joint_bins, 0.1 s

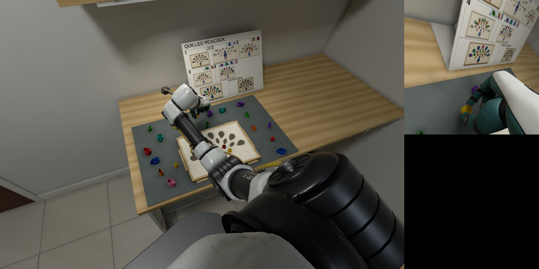R joints 24 13 75 -22 -82 65, 519 -424 68, 1 0 -100, 37 -93 0, 4, tips 15 33 124, 16 59 126, 6 44 69, -10 41 61, -21 40 55. Torso joints 386. Base. Head -40 52. Camera 57 -53 700, 45 -40 -80, -65 -76 1

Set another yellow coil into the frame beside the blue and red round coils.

114 129 148 128 118 133 0 128 128 128 128 128 128 128 128 128 128 128 128 128 128 128 128 128 128 128 128 128
